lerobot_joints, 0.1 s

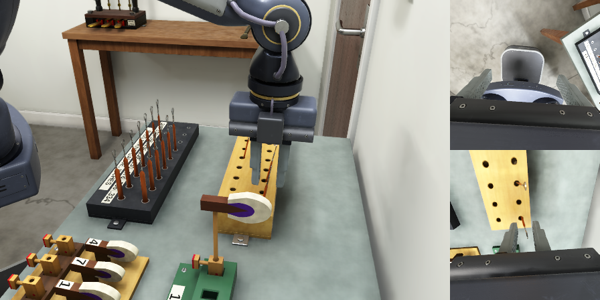R joints 51 28 5 69 -17 69 96, 372 -619 99, 0 1 -100, 65 -76 -1, 24. L joints -42 24 2 83 -15 88 46, 377 -5 286, 0 0 -100, 0 -100 0, 110. Torso joints 468. Camera 23 -953 417, 54 68 -50, 78 -63 0
{"right_j1.pos": 51.3, "right_j2.pos": 28.0, "right_j3.pos": 4.7, "right_j4.pos": 69.2, "right_j5.pos": -16.6, "right_j6.pos": 68.9, "right_j7.pos": 95.9, "right_grip.pos": 22, "left_j1.pos": -42.3, "left_j2.pos": 23.7, "left_j3.pos": 1.6, "left_j4.pos": 82.8, "left_j5.pos": -15.0, "left_j6.pos": 87.8, "left_j7.pos": 46.2, "left_grip.pos": 100, "t1.pos": 468.4}

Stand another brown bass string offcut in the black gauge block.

{"right_j1.pos": 52.7, "right_j2.pos": 29.5, "right_j3.pos": 6.0, "right_j4.pos": 71.3, "right_j5.pos": -17.8, "right_j6.pos": 65.3, "right_j7.pos": 96.9, "right_grip.pos": 22, "left_j1.pos": -42.3, "left_j2.pos": 23.7, "left_j3.pos": 1.6, "left_j4.pos": 82.8, "left_j5.pos": -15.0, "left_j6.pos": 87.9, "left_j7.pos": 46.3, "left_grip.pos": 100, "t1.pos": 468.3}
